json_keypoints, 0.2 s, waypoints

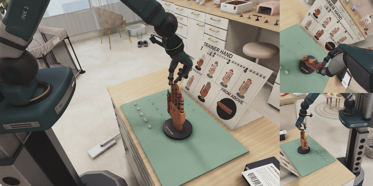R 565 116 269, -26 -19 -95, 88 36 -31, 6, tips 21 21 126, 20 43 118, 5 40 64. Base. Camera 465 -512 685, -7 81 -58, 99 0 -12
{"arm": {"points": [596.8, 138.3, 382.8, 553.8, 111.3, 273.3, 576.8, 120.7, 265.0], "thumb": [21.1, 20.5, 125.7], "index": [20.4, 43.2, 117.7], "middle": [5.4, 40.3, 64.0]}, "base": [0.0, 0.0, 0.000]}

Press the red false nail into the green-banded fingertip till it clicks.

{"arm": {"points": [597.9, 139.3, 394.7, 553.5, 111.8, 285.6, 579.3, 122.4, 276.4], "thumb": [19.6, 17.2, 125.7], "index": [20.4, 43.0, 117.5], "middle": [5.3, 40.8, 64.8]}, "base": [0.2, 0.0, 0.000]}
